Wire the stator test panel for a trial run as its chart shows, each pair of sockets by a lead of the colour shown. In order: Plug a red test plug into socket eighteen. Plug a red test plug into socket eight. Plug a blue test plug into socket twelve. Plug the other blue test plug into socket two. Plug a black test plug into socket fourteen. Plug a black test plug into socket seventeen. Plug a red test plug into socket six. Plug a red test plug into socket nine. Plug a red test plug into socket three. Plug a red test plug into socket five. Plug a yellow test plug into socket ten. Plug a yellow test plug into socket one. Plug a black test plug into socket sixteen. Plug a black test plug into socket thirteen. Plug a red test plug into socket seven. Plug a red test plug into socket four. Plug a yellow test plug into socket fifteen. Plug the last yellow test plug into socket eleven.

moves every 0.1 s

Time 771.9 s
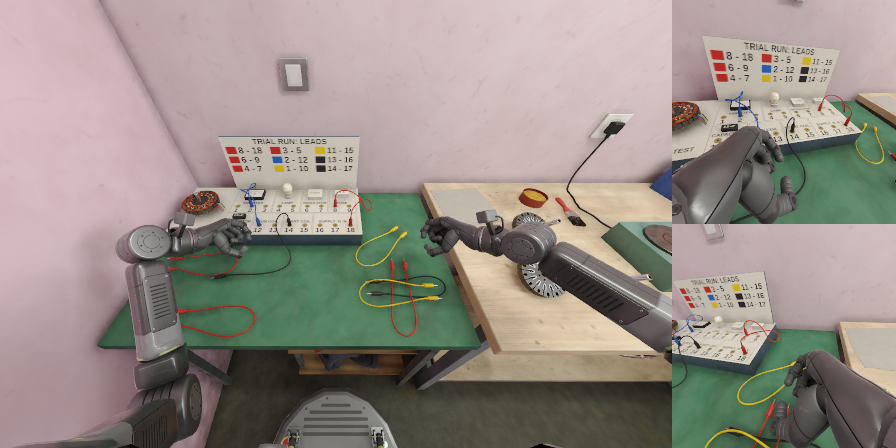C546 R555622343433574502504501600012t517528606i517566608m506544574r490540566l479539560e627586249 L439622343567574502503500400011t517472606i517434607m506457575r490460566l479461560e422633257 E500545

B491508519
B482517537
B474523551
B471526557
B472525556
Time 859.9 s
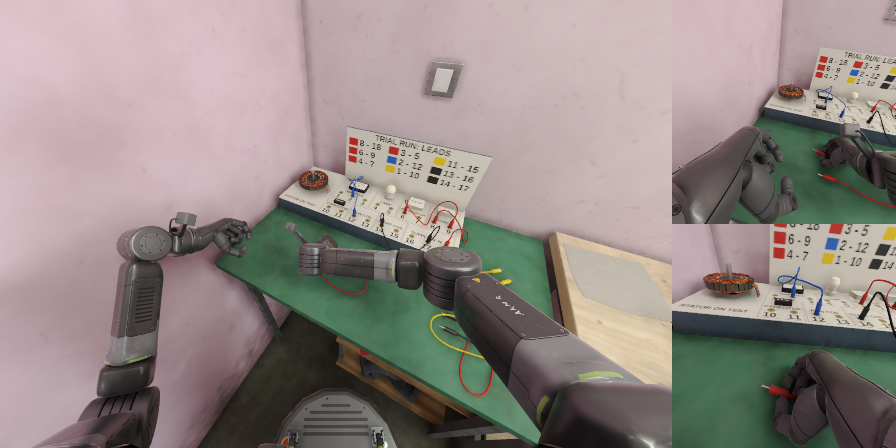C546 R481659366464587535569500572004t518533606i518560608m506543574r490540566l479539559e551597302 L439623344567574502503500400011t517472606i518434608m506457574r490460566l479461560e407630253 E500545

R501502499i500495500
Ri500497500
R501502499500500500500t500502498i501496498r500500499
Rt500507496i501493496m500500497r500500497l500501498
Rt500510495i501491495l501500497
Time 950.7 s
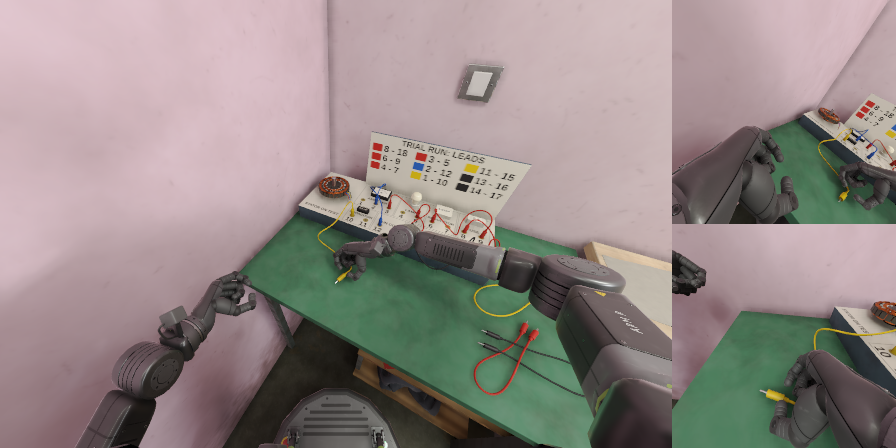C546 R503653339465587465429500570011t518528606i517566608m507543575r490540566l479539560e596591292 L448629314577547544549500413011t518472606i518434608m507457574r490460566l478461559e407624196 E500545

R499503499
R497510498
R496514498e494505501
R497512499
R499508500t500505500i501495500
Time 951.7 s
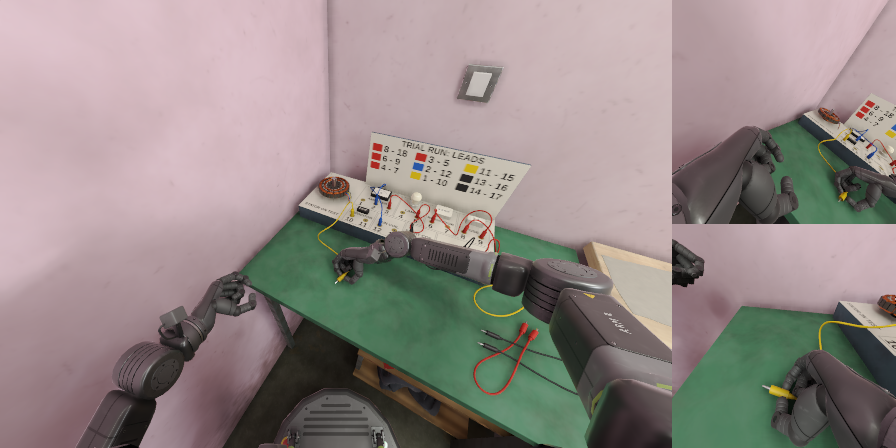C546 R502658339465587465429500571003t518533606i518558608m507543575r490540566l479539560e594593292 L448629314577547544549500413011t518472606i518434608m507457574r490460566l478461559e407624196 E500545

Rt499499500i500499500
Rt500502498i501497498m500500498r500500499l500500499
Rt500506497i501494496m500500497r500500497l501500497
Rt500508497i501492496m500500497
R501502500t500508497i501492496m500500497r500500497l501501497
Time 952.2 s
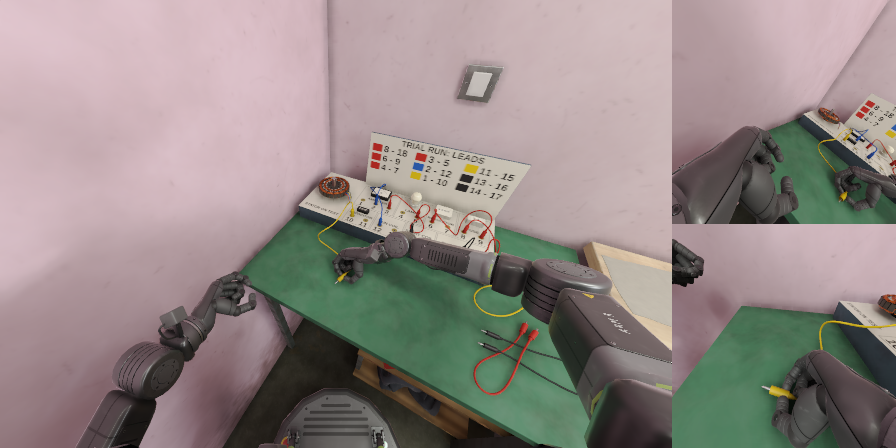C546 R502659339465587465429500571000t518534605i519556607m507543572r490540564l479539557e593593292 L448629314577547544549500413011t518472606i518434608m507457574r490460566l478461559e407624196 E500545

R501501500t500508497m500500497r500500497l501500497
R501498500m500500497r500500497l501500498
R501493500m500500497r500500497l500500498
R501486501t500507497i501493497m500500497r500500497l500500498
R501480502500500499500t501504498i501495498m500500497l500500498
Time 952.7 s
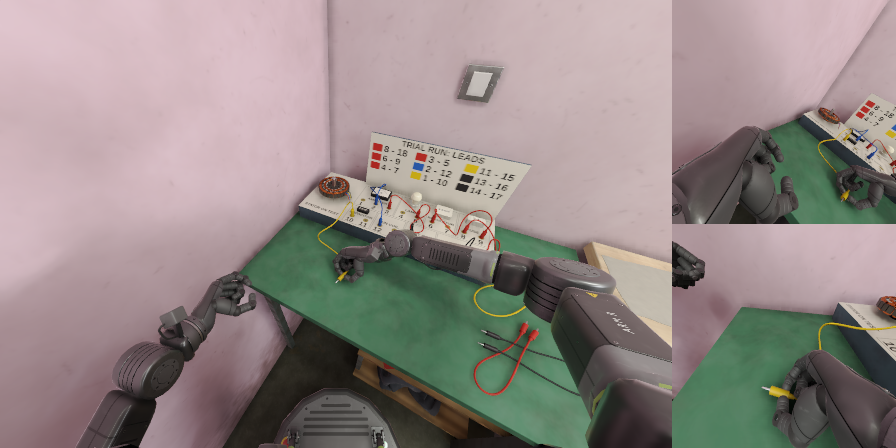C546 R502656339465587465429500571000t518535606i519556607m507543567r490540559l479539554e594592292 L448629314577547544549500413011t518472606i518434608m507457574r490460566l478461559e407624196 E500545

R501472505504499496500t501503499i501496499m500500497r500501498l500501498
R502464509509497491500
R504456518515495486500m500501498e500459516
R506453527520494482500t500505498i501494497r500501499l500501499e495454518
R508456537522493481500t500506497i501493496m500501499e490458517
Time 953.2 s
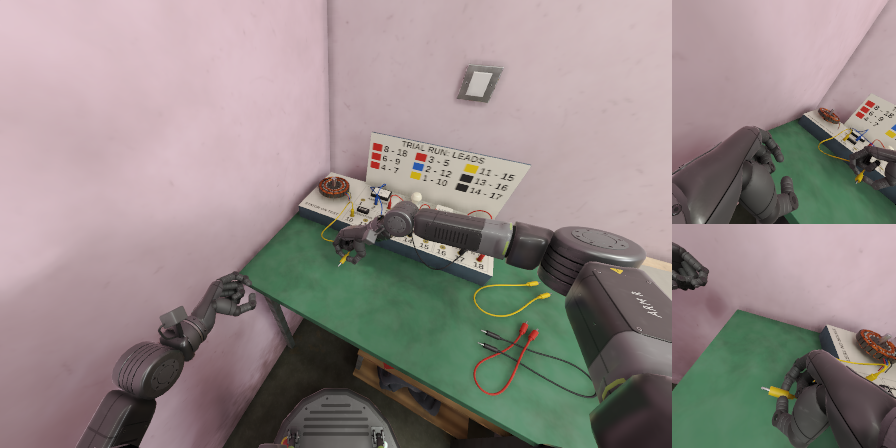C546 R504639346483597481425500566001t518534606i519556608m507544564r490541557l479541552e595576298 L448629314577547544549500413011t518472606i518434608m507457574r490460566l478461559e407624196 E500545

R510463544522493481500t500505498i500495497r499501499l500501499e486466515
R513470550523493482500t500503498i500496497r499501499e484473513
R514476553524494482500
R515482555525494483500t501504498i501495497r500501500
R514487554524493484500t501505498i501494497r500501500
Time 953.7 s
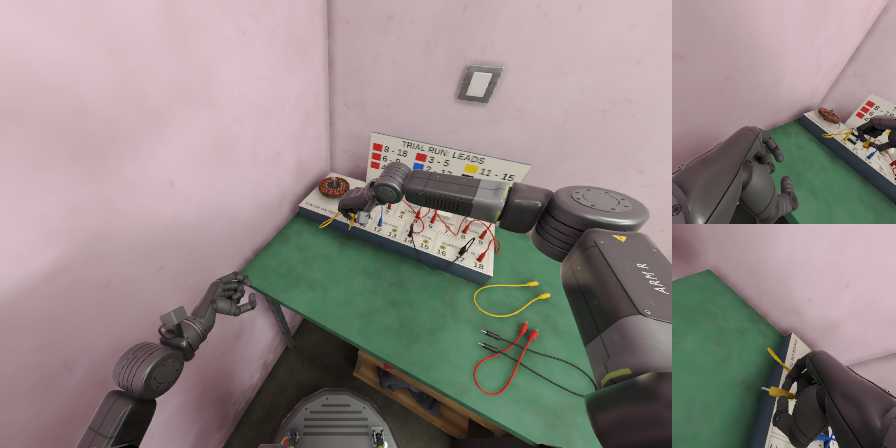C546 R512625372514597519418500557001t518534606i519556608m507545563r490542556l478542551e588564304 L448629314577547544549500413011t518472606i518434608m507457574r490460566l478461559e407624196 E500545

R515491556525493484500t501506497i501493496
R516494556526493484500t501507497e483499507
R517496555526493485500t501508496i502492495e484504506
R517499555527493486500t501509496e483511505
R517506552527494487500i502491496
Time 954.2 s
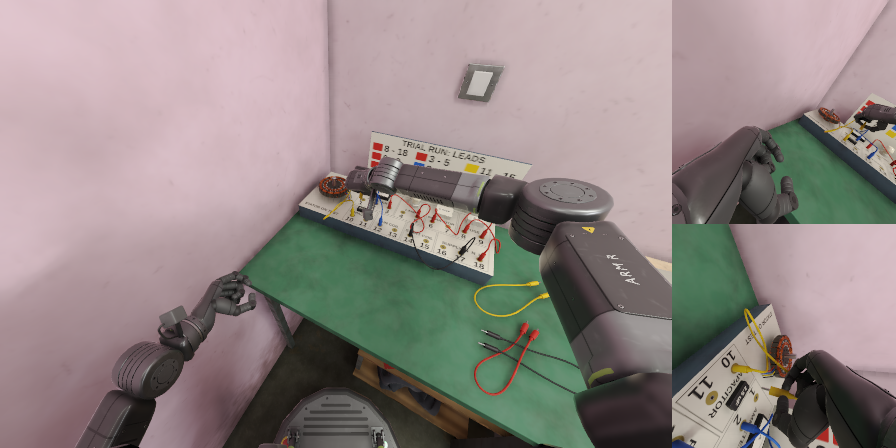C546 R521621401532573560412500547001t518535606i519556607m507545563r490543556l478542551e579564308 L448629314577547544549500413011t518472606i518434608m507457574r490460566l478461559e407624196 E500545

R515514545527494488500
R511521531523494490500
R507526518518495492500
R505523507511497495500t501510495i501490494
R503517501
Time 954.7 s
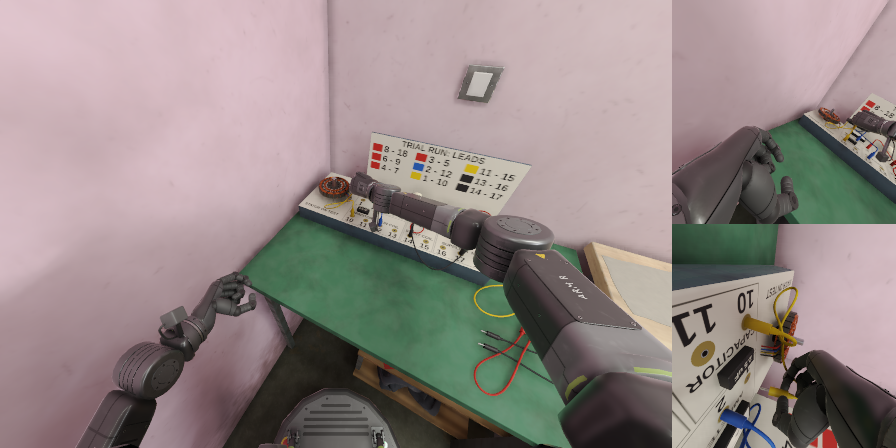C546 R526629416536544582408500540001t518534606i522555608m507545563r490543556l478542551e572582306 L448629314577547544549500413011t518472606i518434608m507457574r490460566l478461559e407624196 E500545

R502508500t501509496i499492495
Rt501506498i495496498r500501499
R500501500t502505498
hold
R500500499r500499500
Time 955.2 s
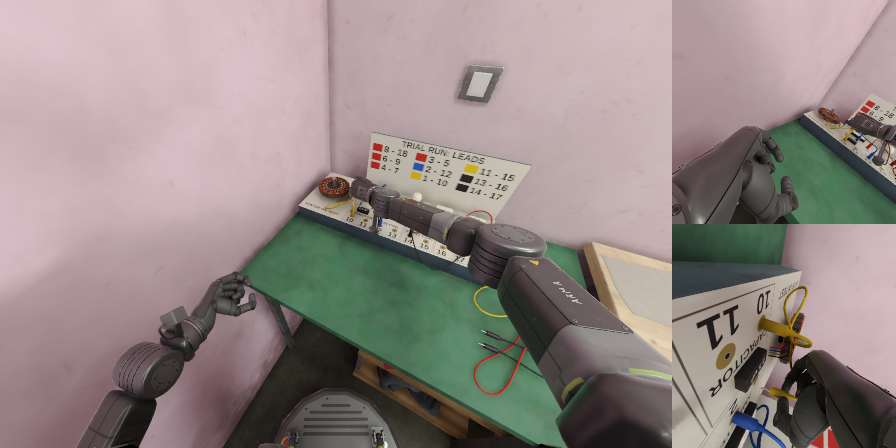C546 R526631417536542583408500540001t517534607i519555608m507545563r490544556l478542551e571585305 L448629314577547544549500413011t518472606i518434608m507457574r490460566l478461559e407624196 E500545

Rr500499501l500500501
hold
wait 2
R502499500
hold
hold
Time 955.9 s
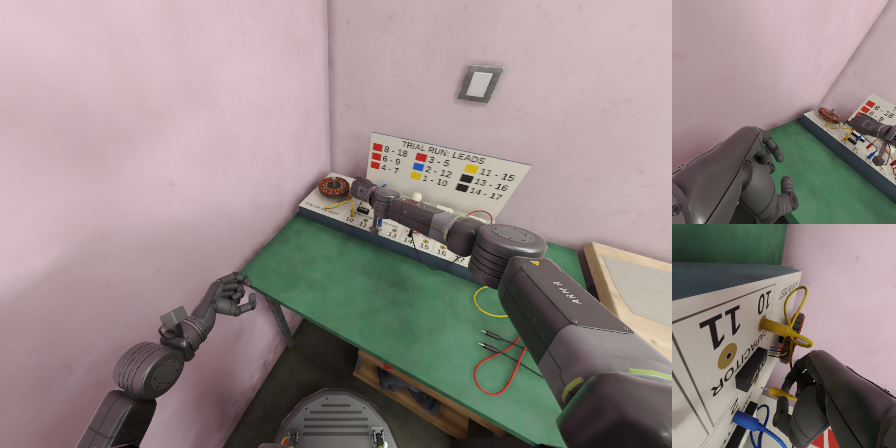C546 R526631416536542583408500540001t517534607i519555608m507545563r490543557l478542552e571585305 L448629314577547544549500413011t518472606i518434608m507457574r490460566l478461559e407624196 E500545

hold
R498503501502500504500
R496507502504500507500
R497511501t501506497
R500509500
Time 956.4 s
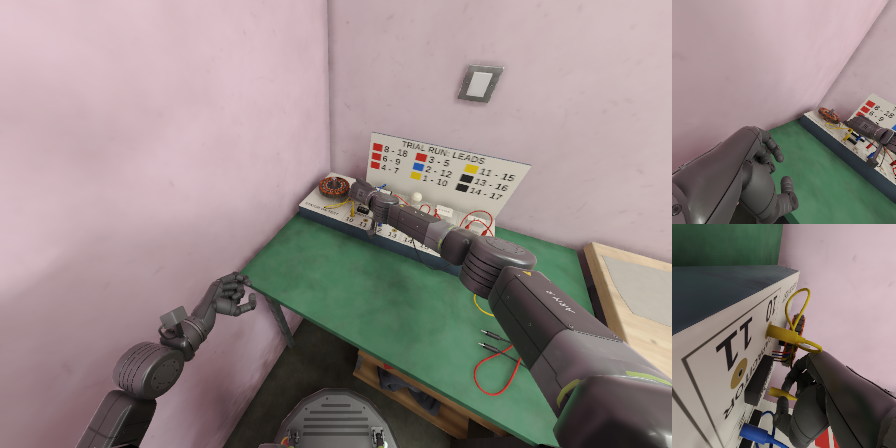C546 R525634417533542584408493540001t517534607i519555608m507545563r490543557l478542552e569591303 L448629314577547544549500413011t518472606i518434608m507457574r490460566l478461559e407624196 E500545

R501505500
R500503499500500501500
R500502500496500502500i501494497
R501502500492500503500t501507497
R501501501489500504500t501508497i501493496r500501499
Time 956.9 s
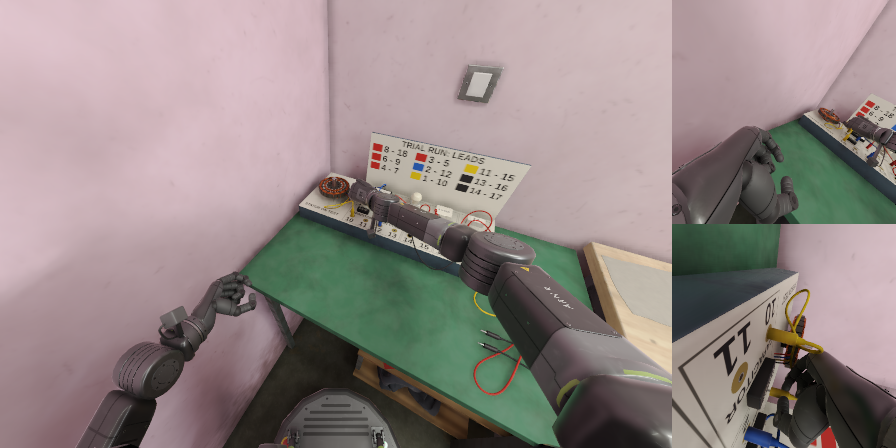C546 R525636417532548582409493540001t517534606i519556608m507545563r490543557l478542552e568589305 L448629314577547544549500413011t518472606i518434608m507457574r490460566l478461559e407624196 E500545

R502501500489500504500t501505498i501495497l501500499
R502500500493500503500t501506498i501494497
Rt502507497i502493497
R501501500499500500500t502508496i502492496
Rt502509496i502491495
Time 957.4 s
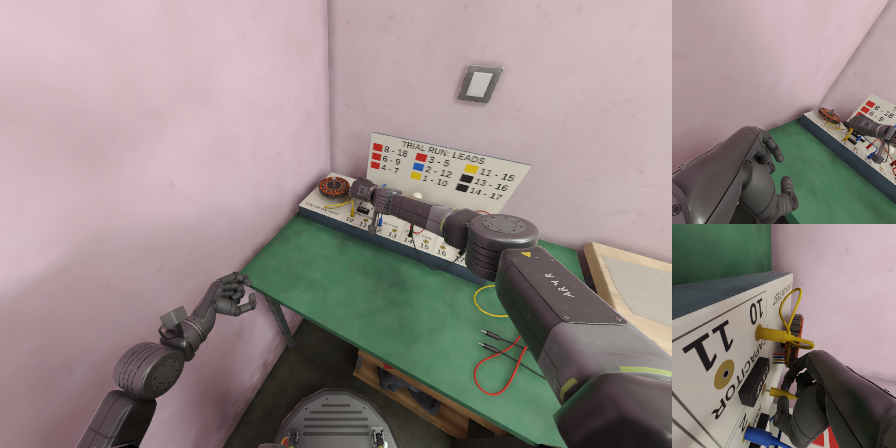C546 R525636417530556577409493540000t517535606i520556608m507545563r490543556l478542551e568581308 L448629314577547544549500413011t518472606i518434608m507457574r490460566l478461559e407624196 E500545

Rt502510495i501490494
hold
hold
hold
R501503500t502513493i502487492l500500501
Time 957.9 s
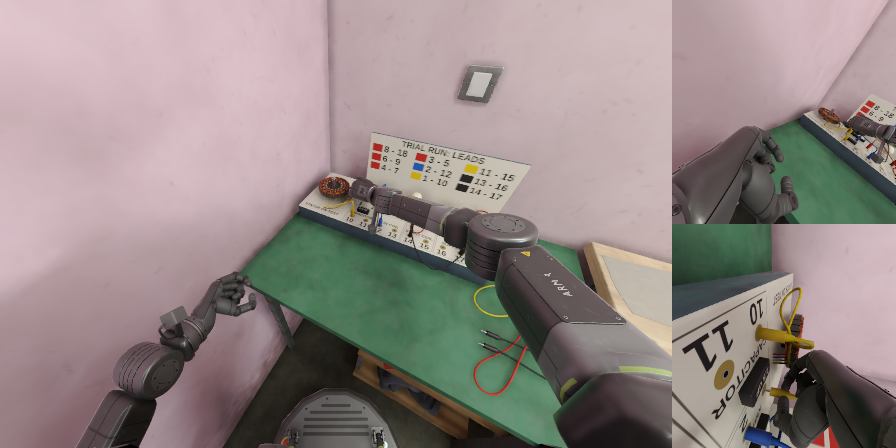C546 R525636417530556577409493540000t517535606i519556608m507545563r490543556l478542551e568581308 L448629314577547544549500413011t518472606i518434608m507457574r490460566l478461559e407624196 E500545

R501505500t503520488i503481487m500500501r500499501
R502508499t504525483i505477481
R502512499t505525483i506476481m499500500
R503515499m500500499r499501499
R504517498l500500499
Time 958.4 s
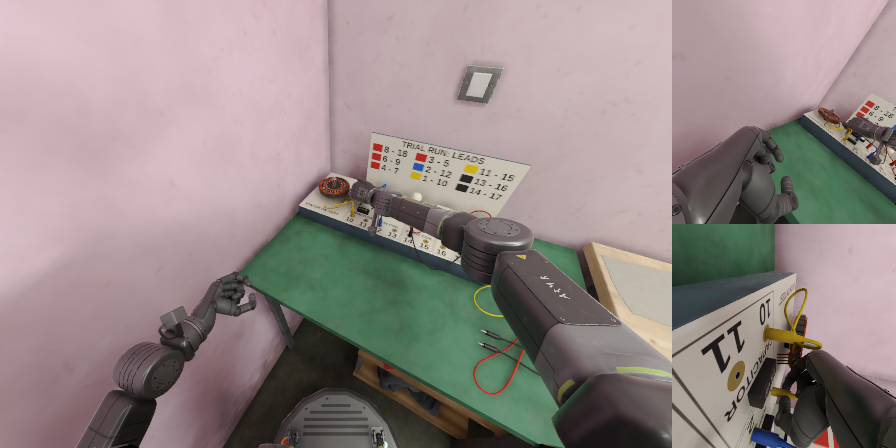C546 R525638418530555578409493540000t515536606i518556608m506545563r490543556l478542551e567583308 L448629314577547544549500413011t518472606i518434608m507457574r490460566l478461559e408625197 E500545

R504520498
R505523498
R505522499
R506524499
hold
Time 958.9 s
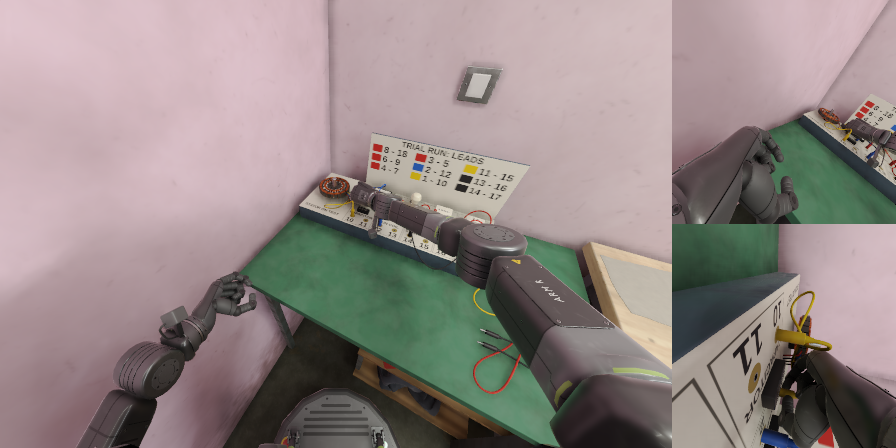C545 R526641418529555578409492540000t512538604i518558609m507545563r489543556l478542551e566586308 L448629315577546544549500413011t518472606i518434608m507457574r490460566l478461559e408625198 E500545

R505521499
hold
hold
R502506500
R499498501t509522486
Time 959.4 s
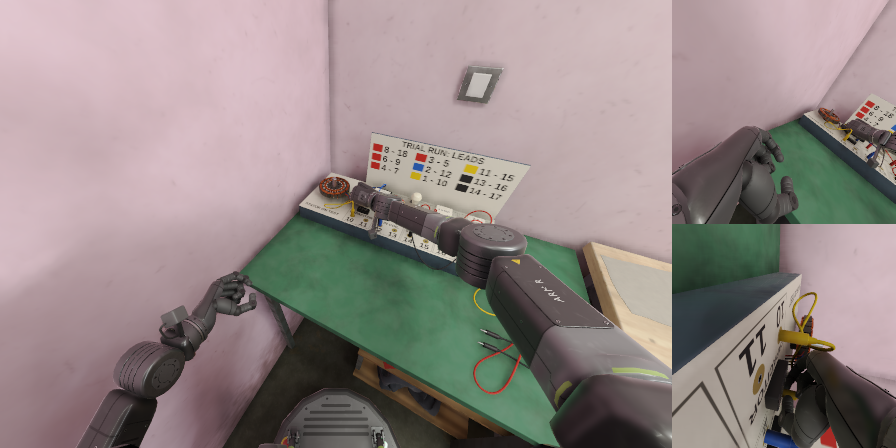C546 R525641418530556578409492540000t512538605i518557609m507545563r489543556l478542551e565586307 L448629314577547544549500413011t518472606i518434608m507457574r490460566l478461559e408625197 E500545

R499496501t508516491i505481486m500500502r500499502l501499501
Rt505504498i501494495m500499507r500499503l501498505
R500498501500500500500t504495502i500505499m500499507r501498508l500499506
Rt504493502i499507499l501499507
Ri499507500m500500502r500499505
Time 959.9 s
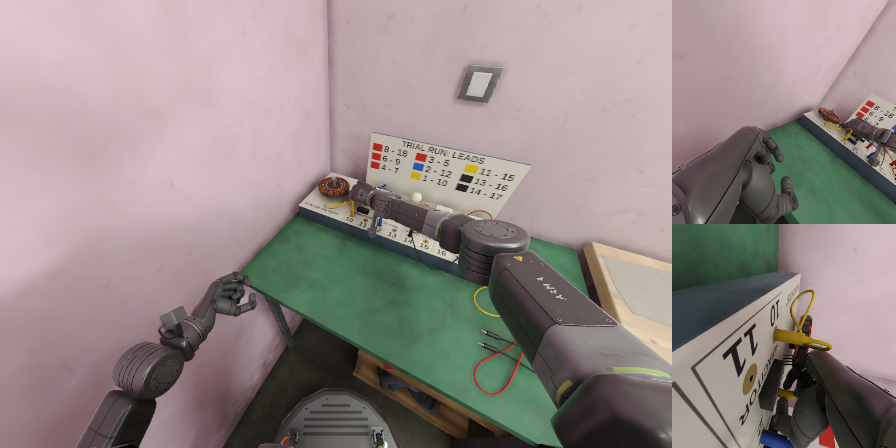C546 R525640417530556577409493541006t517532607i518562607m507544570r490541564l479540558e566584307 L448629314577547544549500413011t518472606i518434608m507457574r490460566l478461559e407624196 E500545

Rt501497500i499505500m500500502r500499503
Rm499500504
R501499499t500496500i500504500r500499502
R500497495i500504500
R498493490499501500500t499495500i499505500m500500502
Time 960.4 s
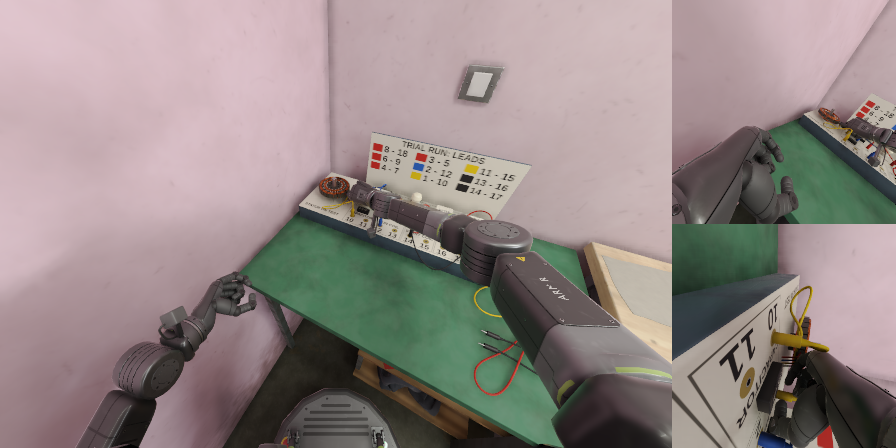C546 R524639416530556577409493541012t518528606i517568607m506543574r490540567l479539559e567584307 L448629314577547544549500413011t518472606i518434608m507457574r490460566l478461559e407624196 E500545

R496486482495504502500t499494500i499505500r500501500
R496478475490507505500t499493500i499505500
R498475470484511508500t499496500i499506500
R503476467480514511500t499497500i499505500m500500499e521463502
R508477465479516513500t500497500i500502500e523467499
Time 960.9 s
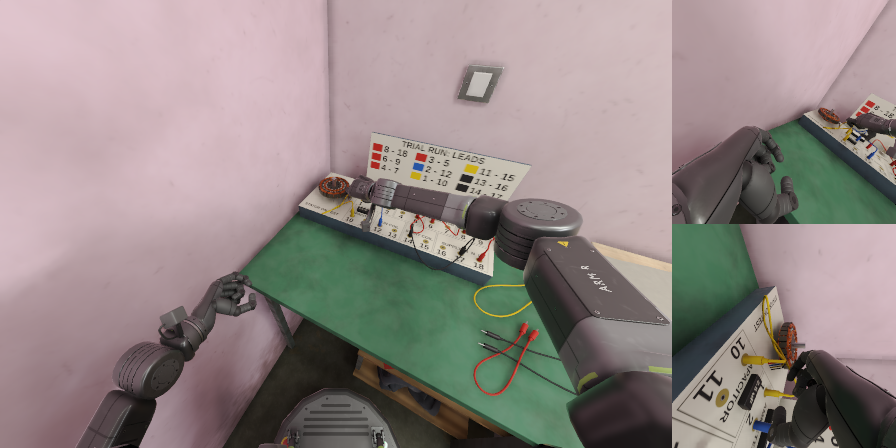C546 R524630402533575557418493557024t516521606i516576607m506543574r490540567l479539559e577573307 L448629314577547544549500413011t518472606i518434608m507457574r490460566l478461559e407624196 E500545

R512479464479517514500t500496500i500501500
R516482464480516515500t500496500i500501500
R519484465481516516500t499497501i500502500
R521488465482516518500t499496502i499503502
R522489465483516519500t499497502
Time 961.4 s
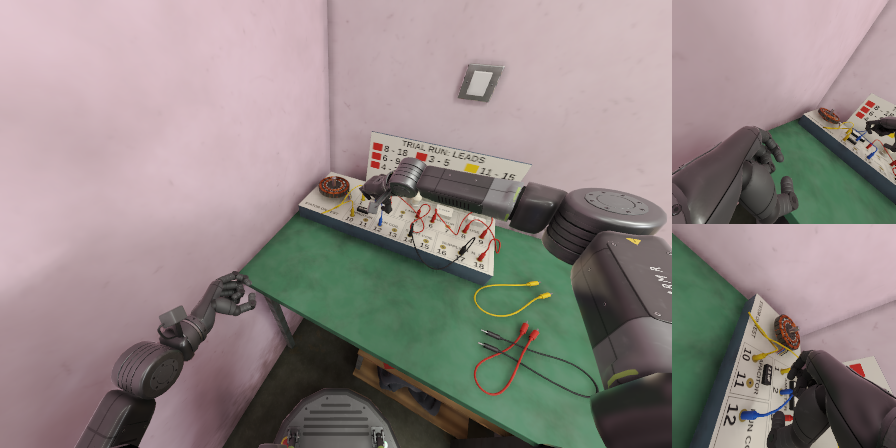C546 R531623383520595522438495578031t516515608i516579609m506543574r490540567l479539559e592564302 L448629314577547544549500413011t518472606i518434608m507457574r490460566l478461559e407624196 E500545

R523491465484516519500e534496479
R524492465485516520500t500502499i500498499e535496476
R524493466486516521500t500505499i501495499r500500499
R524495466487516522500t500502498i500498498
R524496465489516523500t500501500i500500499
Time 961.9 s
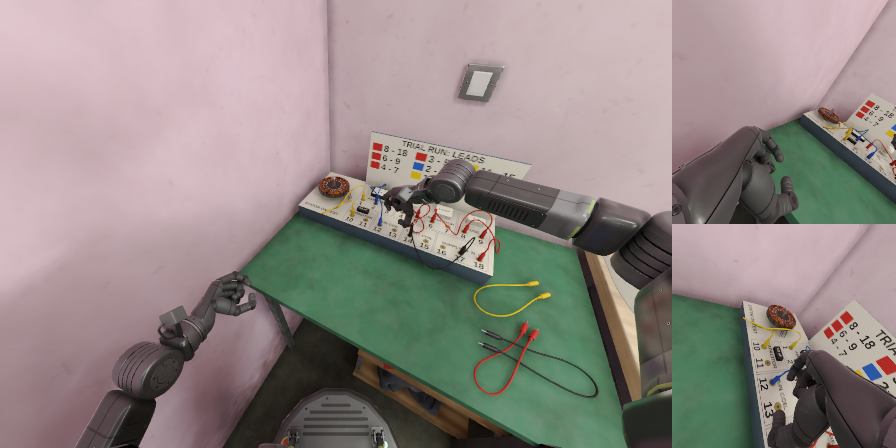C546 R541620365488599498463497593028t516517607i516576608m506543574r490540566l479539559e609564289 L448629314577547544549500413011t518472606i518434608m507457574r490460566l478461559e407624196 E500545

R525497465491516523500t501509497i501492497m500500498r500500498l500500498
R525498465492516523500t500501499i500497500m500500501r499500500l500499500
R525500465493516524500t501504500i501496501m500500501r500500501l500500501
R524503466494516524500i500497501
R522506468496515524500t501505500i501495500
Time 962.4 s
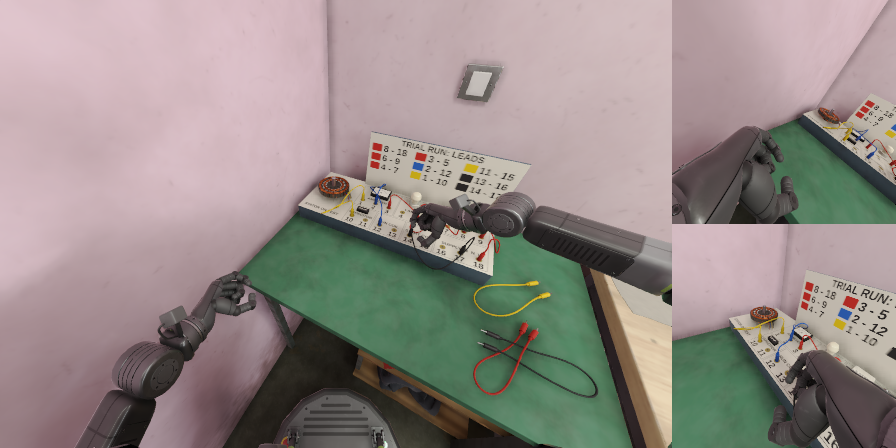C546 R552620347448585496491499600019t517523607i517570608m506543574r490540566l479539560e625567266 L448629314577547544549500413011t518472606i518434608m507457574r490460566l478461559e407624196 E500545

R516507476498513520500t500501500i500495500
R510508485499510516500t500503500
R504507493499506509500i500498500
R501505499499502504500t501503500
R499502501t501504498i501494498m500500499r500500499l500500499
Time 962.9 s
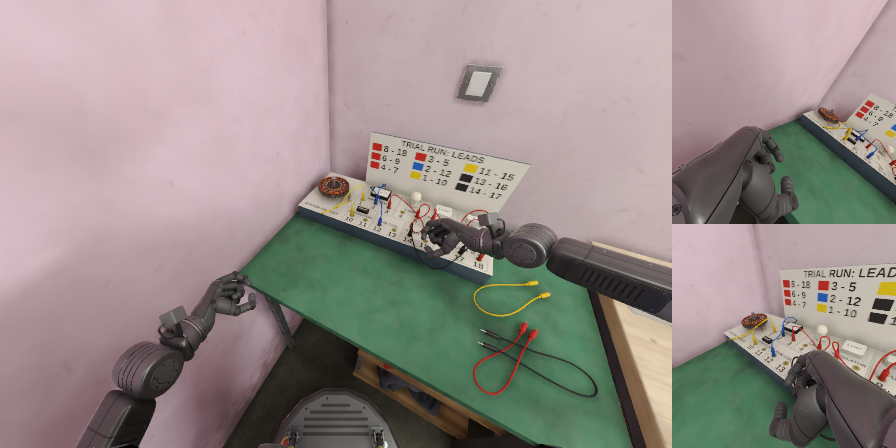C546 R555622342433574503504500600013t517527607i517566608m506543574r490540566l479539560e630567254 L448629314577547544549500413011t518472606i518434608m507457574r490460566l478461559e407624197 E500545

Rt501509497i502490496m500500497r500500497l500500497
Rt500500499i500499500m500501500r499500500l500499500
Rt500498502i499505502m500500501r500500501l500500501
Rt500496502m500500502
hold
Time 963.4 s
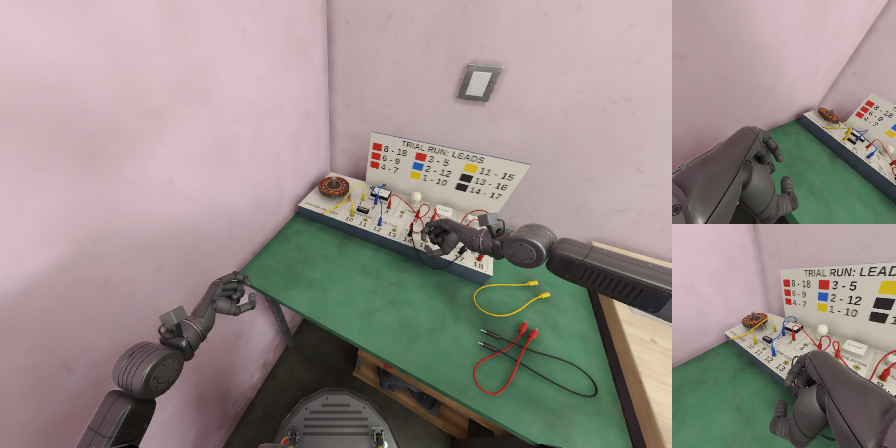C546 R555622342433574502504500600011t518528606i517566608m506543574r490540566l478539560e630568254 L448629314577547544549500413011t518472606i518434608m507457574r490460566l478461559e407624197 E500545

hold
R498500502
R498500503
hold
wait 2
B499499499
